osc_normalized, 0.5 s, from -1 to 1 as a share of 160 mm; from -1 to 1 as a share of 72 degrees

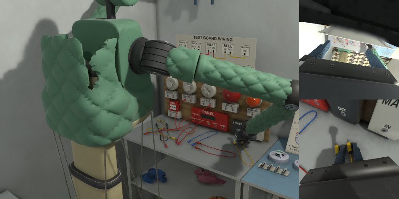R 721 -328 16, 50 44 -74, 66 -76 0, 24. L 881 34 813, 0 0 -100, 0 -100 0, 110. Camera -861 -1030 921, 70 63 -34, 65 -76 -6

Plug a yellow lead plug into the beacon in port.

[0.003, -0.002, -0.003, 0.000, 0.000, 0.002, 1.00, 0.006, 0.000, -0.003, 0.000, 0.000, 0.000, -1.00]
